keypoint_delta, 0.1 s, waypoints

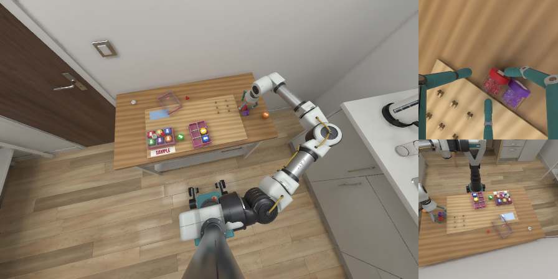R 245 850 588, -6 96 28, 21 28 -94, 66, tips 0 -40 199, 34 19 199, -34 20 199. Base. Camera 897, 0 93 36, 100 0 0

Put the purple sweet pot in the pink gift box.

R500517505500498507500502498t500500500i500500500m500500500 B500500500
